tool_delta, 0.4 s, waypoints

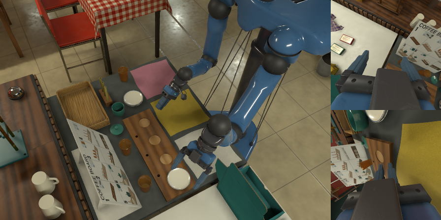R 5 1258 947, -59 65 -48, 51 76 41, 14. L 99 972 429, -47 74 -48, -72 0 70, 94. Base. Camera 2130, 2 81 59, 100 -3 0

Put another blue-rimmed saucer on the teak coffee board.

R641526499497516513500 L500500500 B500500500
